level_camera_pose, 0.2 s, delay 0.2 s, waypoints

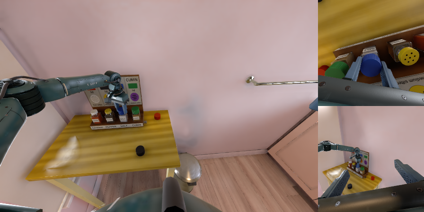R 281 76 159, -67 7 74, 70 -28 66, 110. L -226 420 489, 0 100 0, -92 0 40, 43. Base. Camera 1443, 0 62 79, 100 0 0
R570519290433507574570472566110 L444605372500600500408500540043 B500500500

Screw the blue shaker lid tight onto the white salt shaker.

L444605372500600500407499537053
